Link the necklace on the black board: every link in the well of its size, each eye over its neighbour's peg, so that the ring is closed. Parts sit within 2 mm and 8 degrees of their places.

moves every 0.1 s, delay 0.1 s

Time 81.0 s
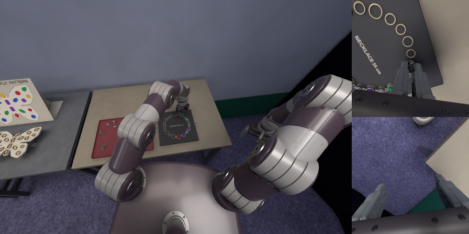C557 R602668323500600500412500548094e577552293 L507690383500600500540500592013e484590333

L499504499
L500508499
L500508499
L500506500
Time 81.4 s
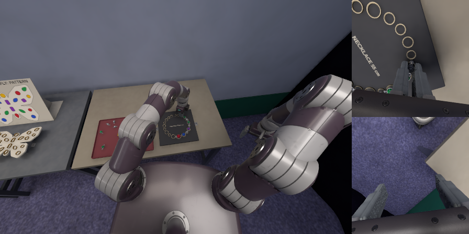C557 R602668323500600500412500548094e577552293 L507692383500600500540500592013e485591333

L499504500
L499502499
L499501499
L499501499500501500515
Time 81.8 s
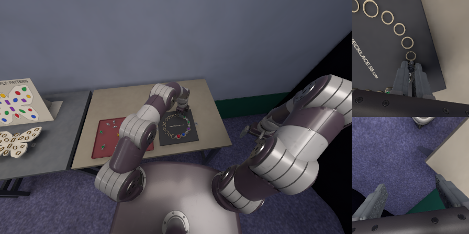C557 R602668323500600500412500548094e577552293 L507694383500600500540500592013e485593334

L499500499500501500507
hold
hold
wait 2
L499491500
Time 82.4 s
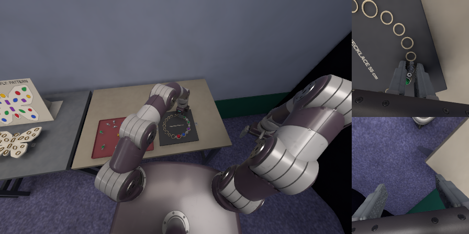C557 R602668323500600500412500548094e577552293 L507695383500600500541500591020e485593334

L498483499
L491483496500498499500
L483488493500497500503
L470491489500496500500
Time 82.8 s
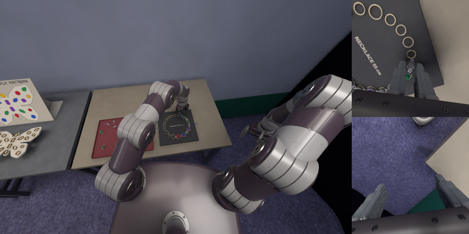C557 R602668323500600500412500548094e577552293 L506690382500600500540500592020e484589333

L458493485500494500500
L449496481500492500500
L443498479499491500500
L440498477499491500500
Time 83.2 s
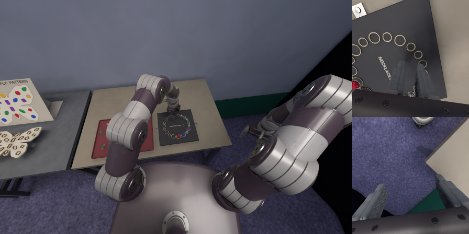C557 R602668323500600500412500548094e577552293 L489687376500600501531499595023e475579331

L440499477500491501500
L440499478500491501500
L440499478499491501500
L440499478499491501500
